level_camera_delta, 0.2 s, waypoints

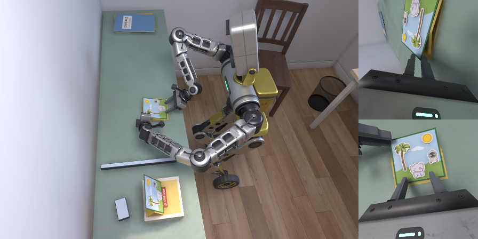R -6 1115 830, -70 71 -6, -9 -1 100, 56. L -134 1103 749, -17 54 83, -12 82 -56, 16. Base. Camera 1142, 5 83 56, 100 -6 0

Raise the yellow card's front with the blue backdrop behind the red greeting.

R500500500 L500498500502501501500 B500500500
